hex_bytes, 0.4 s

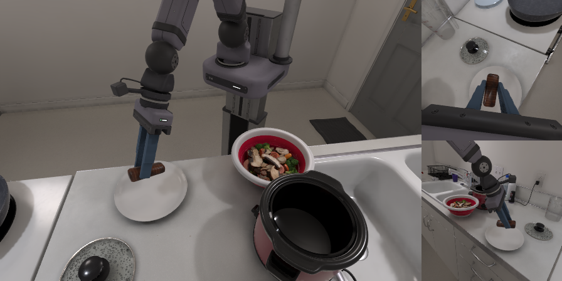R -177 437 360, -25 87 -43, -56 23 80, 34. Camera 537, -1 68 73, 100 1 0

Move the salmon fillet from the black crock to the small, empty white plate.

74884698D6196CA7B3BE0
